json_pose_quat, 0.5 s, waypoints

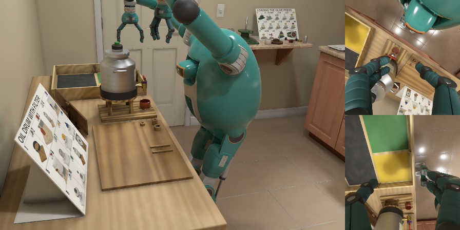R 363 -360 273, 0 -1 -100, -100 6 0, 108, tips 0 -63 145, 12 62 147, -12 62 146. L 283 17 361, 2 0 -100, -49 87 -1, 55, tips 0 37 145, 12 -35 146, -12 -35 146. Base. Camera 674 1483 683, -27 -87 -42, -96 28 4
{"right": {"position": [0.363, -0.360, 0.273], "rotation": [0.004, 0.687, -0.727, 0.003], "gripper": 0.108, "thumb": [0.000, -0.063, 0.145], "index": [0.012, 0.062, 0.147], "middle": [-0.012, 0.062, 0.146]}, "left": {"position": [0.283, 0.017, 0.361], "rotation": [0.011, -0.251, 0.968, -0.004], "gripper": 0.055, "thumb": [0.000, 0.037, 0.145], "index": [0.012, -0.035, 0.146], "middle": [-0.012, -0.035, 0.146]}, "base": [0.000, 0.000, 0.000]}

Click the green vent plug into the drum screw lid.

{"done": true}
